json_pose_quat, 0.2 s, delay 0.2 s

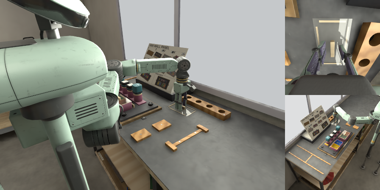R 745 143 27, 0 0 -100, 100 7 0, 40. Base. Camera 97 -482 514, 48 77 -42, 83 -55 -7
{"arm": {"position": [0.745, 0.143, 0.027], "rotation": [0.000, 0.680, 0.733, 0.000], "gripper": 0.040}, "base": [0.000, 0.000, 0.000]}

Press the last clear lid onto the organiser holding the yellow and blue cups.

{"arm": {"position": [0.745, 0.143, 0.028], "gripper": 0.000}}
